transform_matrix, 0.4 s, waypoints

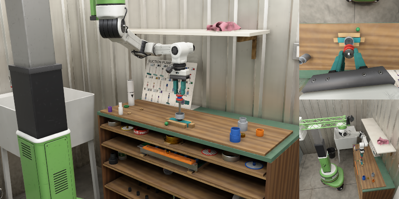R 602 -199 196, 0 0 -100, -20 98 0, 31. Base. Camera -723 -1224 607, 70 66 -26, 68 -73 -3
matrix: -0.980 -0.199 0.003 0.602 -0.199 0.980 0.000 -0.199 -0.003 0.000 -1.000 0.196; gripper: 0.031
base: 0.000 0.000 0.000

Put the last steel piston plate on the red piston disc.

matrix: -0.980 -0.198 0.003 0.602 -0.198 0.980 0.001 -0.199 -0.003 0.001 -1.000 0.195; gripper: 0.045
